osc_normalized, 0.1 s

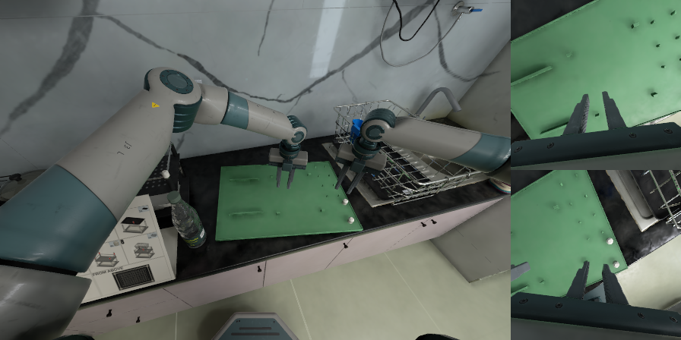R 554 -321 1002, 0 0 -100, -50 -87 0, 30. L 613 -116 948, 0 0 -100, -18 -98 0, 30. Base. Head 0 46. Camera 138 -3 1527, 69 0 -72, 0 -100 0

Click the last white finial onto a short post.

[0.000, 0.000, 0.000, 0.000, 0.000, 0.000, 0.54, 0.000, 0.000, 0.000, 0.000, 0.000, 0.000, 0.53, -0.005, 0.000, -0.096, 0.000, 0.000]
